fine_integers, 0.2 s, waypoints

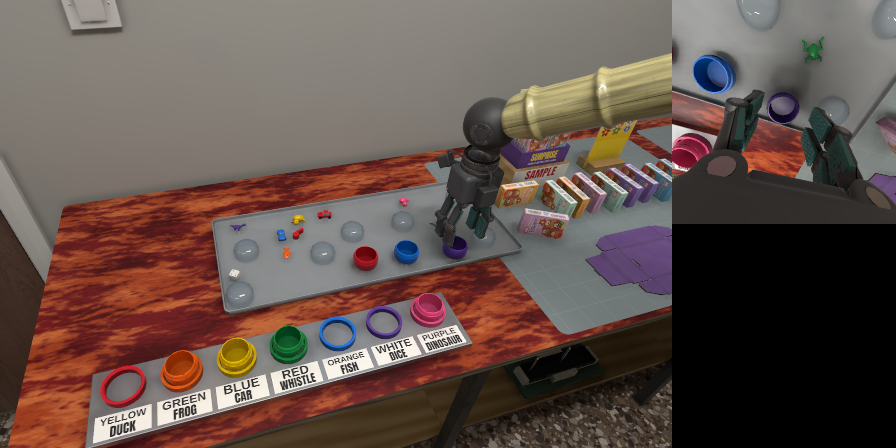R 753 -333 71, 0 -1 -100, 0 -100 1, 61. Camera 238 147 647, 70 -29 -66, -35 -94 3
75345,-33277,7081,31325,-32,-62,6070

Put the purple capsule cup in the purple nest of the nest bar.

75284,-33144,4487,31318,-28,-83,6069
